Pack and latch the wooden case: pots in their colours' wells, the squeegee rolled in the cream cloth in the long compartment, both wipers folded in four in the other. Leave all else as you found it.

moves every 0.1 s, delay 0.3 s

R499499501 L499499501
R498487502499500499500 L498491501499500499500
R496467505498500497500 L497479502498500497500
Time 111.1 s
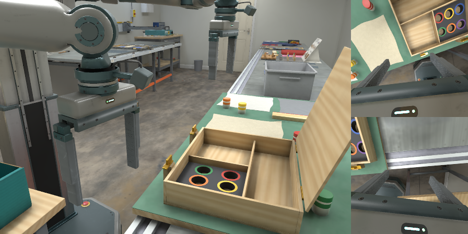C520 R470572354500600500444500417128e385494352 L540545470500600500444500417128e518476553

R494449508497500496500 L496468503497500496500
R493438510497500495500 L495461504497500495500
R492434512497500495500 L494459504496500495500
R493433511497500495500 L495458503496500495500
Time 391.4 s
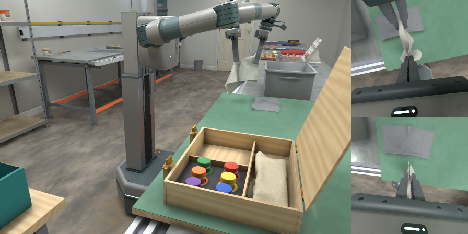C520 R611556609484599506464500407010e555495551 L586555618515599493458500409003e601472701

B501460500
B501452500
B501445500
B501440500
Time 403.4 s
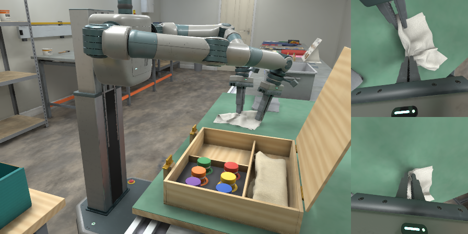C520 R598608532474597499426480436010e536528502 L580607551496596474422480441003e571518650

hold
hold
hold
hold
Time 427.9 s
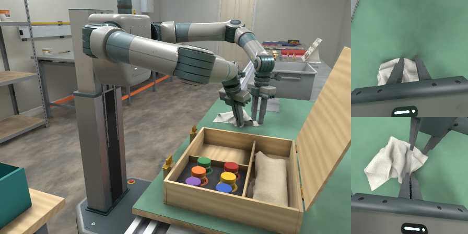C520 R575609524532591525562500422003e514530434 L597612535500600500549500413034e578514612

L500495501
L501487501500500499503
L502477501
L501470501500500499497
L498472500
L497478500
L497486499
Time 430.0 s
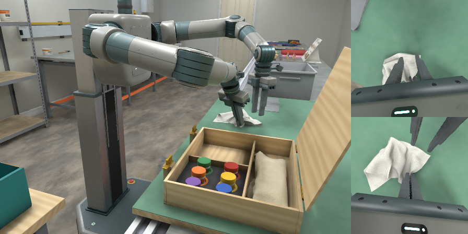C520 R576609524536589528562500421003e511532432 L595601532500600500535500406037e577508611

L499523500
R499499501 L499521500
L499516500
L498512500
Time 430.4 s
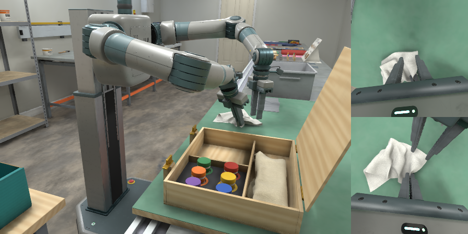C520 R576610524539587530562500421003e510534430 L594606530500600500528500404037e577511609

L499509500500500500497
L499506501
hold
hold
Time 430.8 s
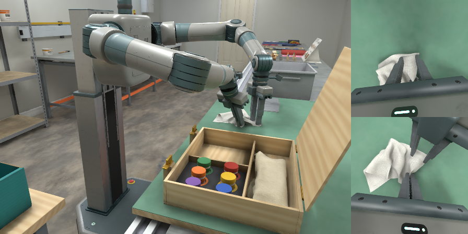C520 R576609524539587530562500421003e510534430 L593611530500600500528500404036e577513608

hold
hold
hold
L499502502500500500494
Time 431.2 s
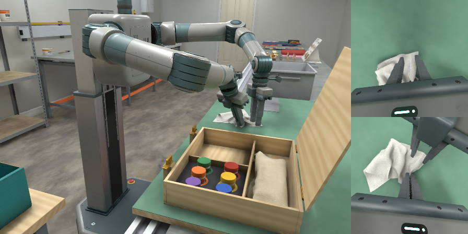C520 R576610524539587530562500421003e510534430 L594612530500600500528500404034e577514608

L499502504
L498502505500500500492
hold
L498501506501500500500
L498501507
L498502506501500500492
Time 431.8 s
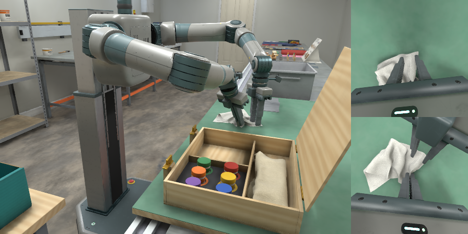C520 R576610524539587530562500421003e510534430 L593612530500600499528499404034e578514609

L498502507
L498502506501500500492
L498501507
L498501506501500500495
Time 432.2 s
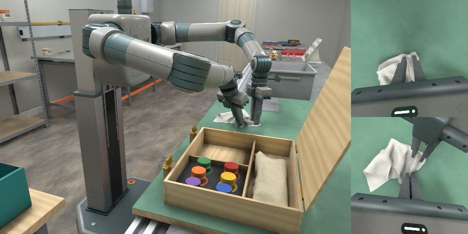C520 R576610524539587530562500421003e510534430 L593612531500600499528499404019e578514610

L498501506
L498501506501500500497
hold
hold
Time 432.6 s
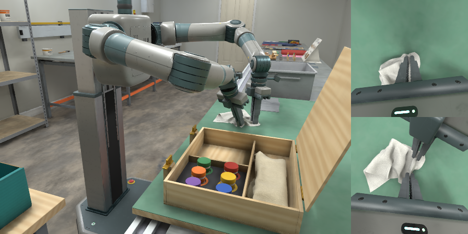C520 R576610524539587530562500421003e510534430 L593612532500600499528499404006e578514611

L499501504
L499500503501500500497
hold
hold
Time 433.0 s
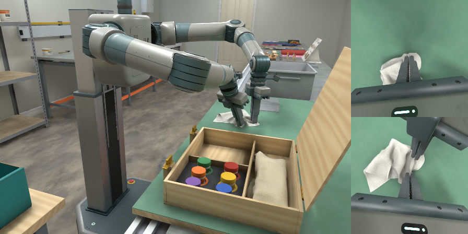C520 R576610524539587530562500421003e510534430 L593612533501600500527499404004e578513612

R499496500500501500500 L499497502500497501500
R498492501499503501500 L499494503500494502500
R498489501498505502500 L499489503499492502500
R497487502498506502500 L499486503499491502500
R496485502498506503500 L498482503499492503500
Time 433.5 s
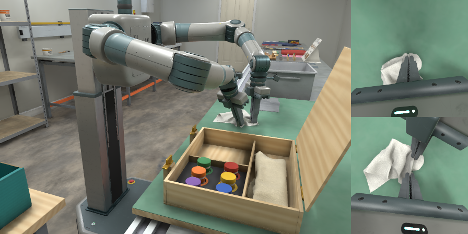C520 R576609524539587530561500421003e510533431 L592611533500600500529500404002e578513612

R495482503498506503500 L497480503499492503500
R495479503498507504500 L497478503499493503500
R494478505497507504500 L496476503499493504500
R493476505497508504500 L496473503498494504500
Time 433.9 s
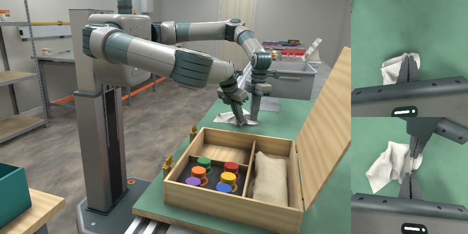C520 R575606525538589526556500417003e512530432 L592607534497600499537500407002e577511614

R492473506497509504500 L495471503498495504500e498486510
R491471507497509505500 L494469504498499504500
R490469507497508505500 L492467505498502505500
R489468508498508506500 L492465504498505505500
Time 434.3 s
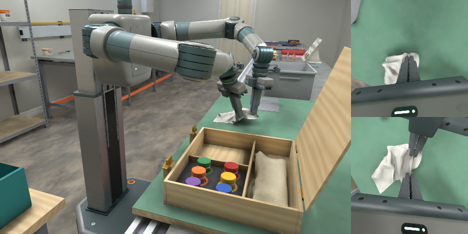C520 R574599526536591521550500413003e515525436 L591600535493600497543500410002e577508618

R488466509498508505500 L491465504498507505500
R487464509498509505500 L491463503498508504500
R487463509498510505500 L490462503499509504500
R487462509498510505500e508469517 L490461503499510504500
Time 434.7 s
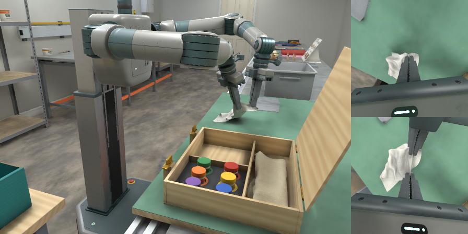C520 R571590528533593515542500409003e518517440 L589590536488599494542500409002e576503621

R487461508498511505500 L490460502499511504500
R487461508499511504500 L490460501499511504500
R486461508499511504500 L490460501499511503500
R487462507499511503500 L490461500500511502500e497484494
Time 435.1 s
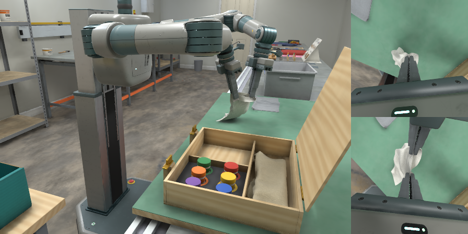C520 R568579531530595510532500405003e521508445 L587579537484598494533500406002e575499623

R487462507499511503500 L490461499500511502500e496482493
R488463506500510503500 L491463498500511502500
R489465505500510502500 L491464498500510501500
R490466504500509502500 L492467497500510501500
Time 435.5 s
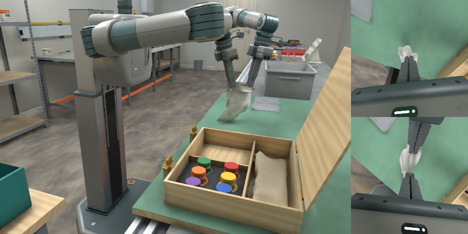C520 R564567533527596506521500402003e522498449 L584567537480598495522500402002e574494622

R491469503500509501500 L492469497500509500500
R492471502500508501500 L493472497500508500500
R492474501500508501500 L494474497500507500500
R494477501500507501500 L495477496500507500500
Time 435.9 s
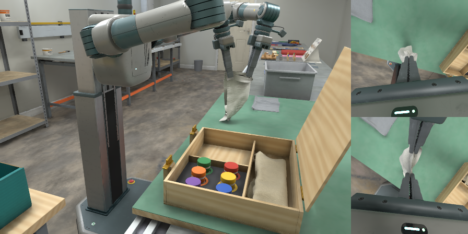C520 R561556535525597503511500401003e521491452 L581556537478597497511500401002e573489620

R494481501500506501500 L495480497500506500500
R496486500 L497486497
R497492500500502500500
hold
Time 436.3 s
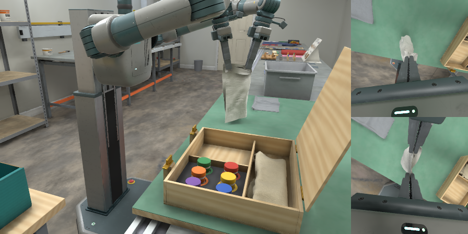C520 R559549535524597501503500400003e520486454 L580549536477597499503500400002e572486618

hold
R498499500 L499499500
hold
hold
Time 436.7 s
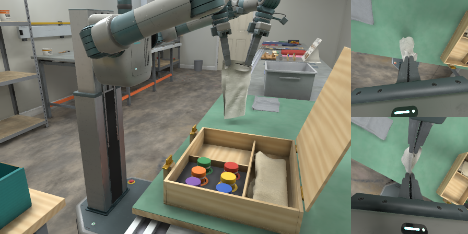C520 R559546535524597500500500400003e520485454 L579546535477597500500500400002e572486617

hold
hold
hold
hold
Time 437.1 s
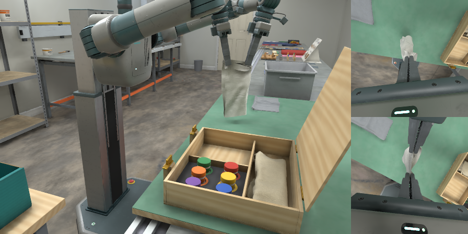C520 R559546535524597500500500400003e520485454 L579546535477597500500500400002e572485618

hold
hold
hold
hold
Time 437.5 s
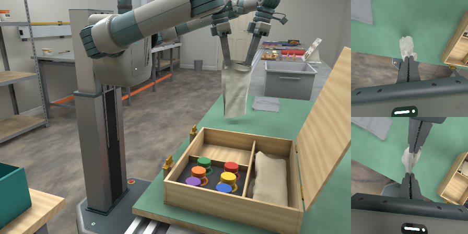C520 R559546535524597500500500400003e520485454 L579546535477597500500500400002e572485618

hold
hold
hold
hold
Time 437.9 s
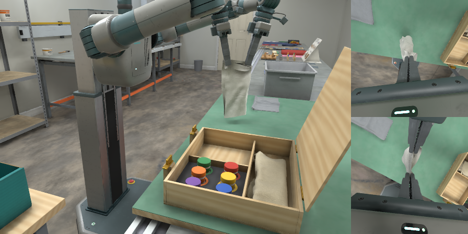C520 R559546535524597500500500400003e520485454 L579546535477597500500500400002e572485618

hold
hold
hold
R498490499500502500500 L499490498500502499500
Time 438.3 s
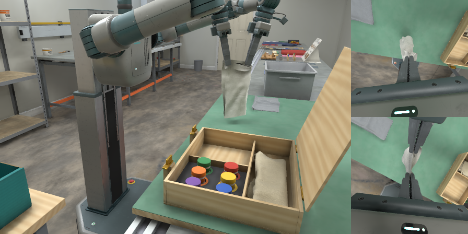C520 R559546535524597500500500400003e520485454 L579546535477597500500500400002e572485618

R497480498500504500500 L498480495500504499500e497489489
R495468496500506500500 L495469491500506499500e495483483
R491462493500508500500 L492463487500508500500e493480478
R488461489500509500500 L488462483500509500500e493482474
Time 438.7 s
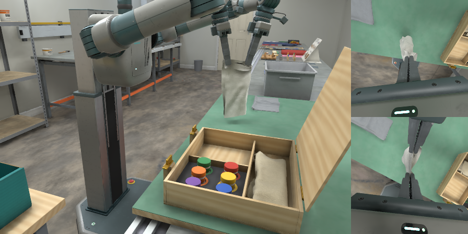C520 R559544535524597500499500400003e520484454 L579544535477597500499500400002e572484617

R486464485500509500500 L486464479500509500500
R486471484500508500500 L486470478500508499500
R487477485500506500500 L487478480500506500500
R490486489500504500500 L490486486500504500500
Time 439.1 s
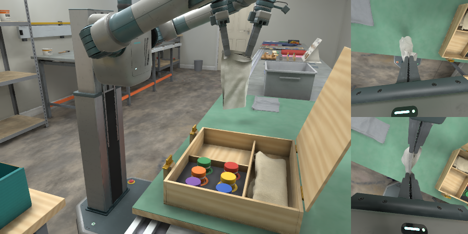C520 R556533533524597498490500400003e516476453 L577533530477597502490500400002e569478611

hold
hold
hold
hold
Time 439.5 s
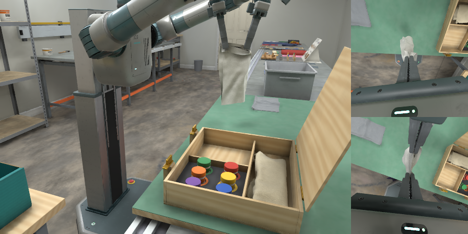C520 R553527528524597497485500401003e513473451 L574528525478597503485500401002e568475605

hold
hold
R498499500
hold
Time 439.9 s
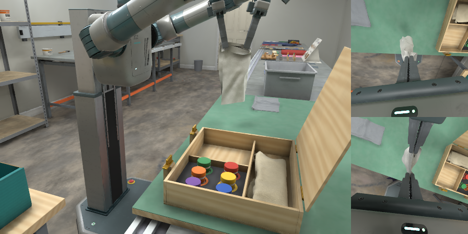C520 R553527528524597496485500401003e513473451 L574527525477597503485500401002e568475604

hold
B500499500
B502491500
B505477500
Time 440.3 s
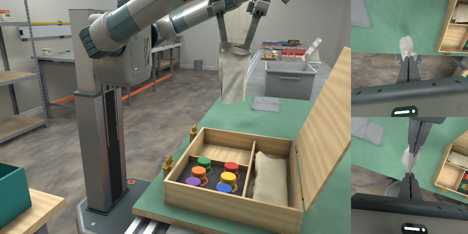C520 R553527528524597496485500401003e513473451 L574527525477597503485500401002e568475604

B509462501
B511451502
B512446501
B512448501
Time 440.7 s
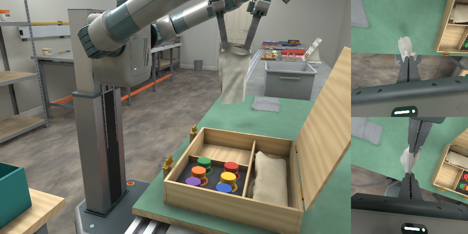C520 R552527522524597496485499401003e512473442 L573527518477597502485499401002e567475596

B510457501
B507472501
B502489500
hold
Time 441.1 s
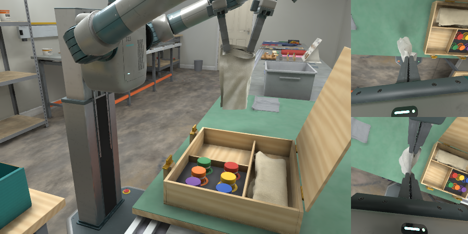C520 R549527497524597497485501401003e510473420 L570527494478597504485501401002e564475575

hold
hold
hold
hold
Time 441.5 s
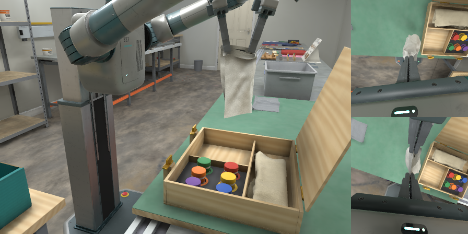C520 R549527497524597496485500401003e509473419 L570527494477597503485499401002e564475573

hold
hold
hold
R499499501
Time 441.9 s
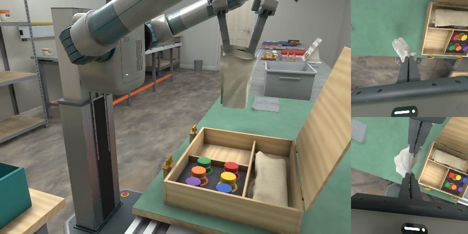C520 R549527495524597497485500401003e509473418 L570527492477597503485500401002e564475572

hold
hold
hold
hold
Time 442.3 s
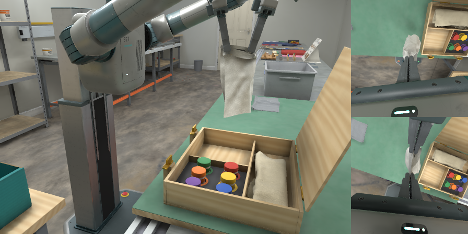C520 R549527496524597496485500401003e509473418 L570527493477597503485500401002e564475572

hold
hold
hold
hold
